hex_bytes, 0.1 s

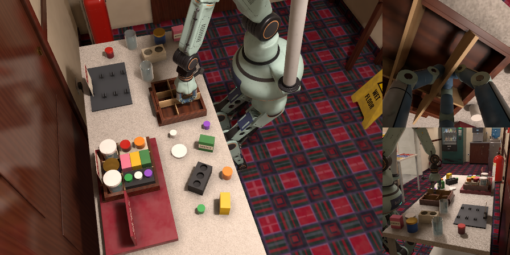R -29 1205 946, -2 100 2, 25 3 -97, 0, tips 0 -11 147, 6 4 146, -5 4 147. Base. Camera 1260, 0 83 55, 100 0 0

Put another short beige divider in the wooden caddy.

7FD7FF80C800800800EDE800800800800800800800800800800800800
